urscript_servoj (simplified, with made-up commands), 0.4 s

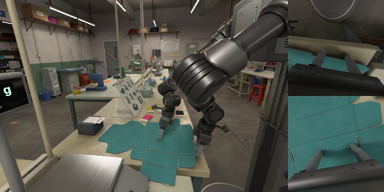R joints 51 -5 -92 58 -58 -46 144, 490 26 17, 27 -2 -96, -6 -100 0, 92. L joints 57 21 -122 110 -47 -53 -17, 303 140 17, 18 -8 -98, 9 99 -6, 60. Torso joints 917. Base. Camera 418 744 454, 22 -93 -28, -98 -22 -3
right: servoj([0.8988, -0.0830, -1.6031, 1.0195, -1.0145, -0.8038, 2.5129])
right: rq_move(43)
left: servoj([0.9965, 0.3691, -2.1338, 1.9211, -0.8268, -0.9238, -0.2945])
left: rq_move(115)
set_torso([0.917])
set_base([0.000, 0.000, 0.0000])

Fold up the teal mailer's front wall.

right: servoj([0.8905, -0.0935, -1.6142, 0.9842, -1.0016, -0.7853, 2.4898])
right: rq_move(42)
left: servoj([1.0229, 0.2894, -2.4423, 1.9726, -0.3213, -1.2859, -0.4844])
set_torso([0.915])
set_base([0.000, 0.000, -0.0006])
